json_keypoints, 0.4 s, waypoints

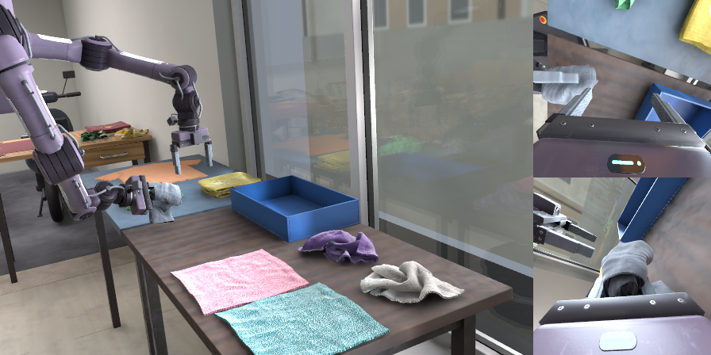R 483 80 106, 95 21 -23, -6 -58 -81, 44. L 590 106 172, 0 0 -100, 97 23 0, 108. Base. Camera 49 -1496 544, 43 87 -25, 88 -46 -8
{"right": {"points": [368.9, 53.9, 133.5, 484.9, 98.3, 132.1, 480.8, 60.8, 80.2]}, "left": {"points": [589.5, 105.8, 292.4, 652.1, 120.6, 172.6, 527.5, 91.3, 172.3]}, "base": [0.0, 0.0, 0.000]}

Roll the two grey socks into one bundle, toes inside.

{"right": {"points": [371.7, 54.8, 131.6, 484.3, 106.8, 125.2, 487.1, 56.3, 85.7]}, "left": {"points": [589.5, 105.9, 292.4, 652.1, 120.7, 172.5, 527.4, 91.4, 172.2]}, "base": [0.0, 0.1, 0.000]}
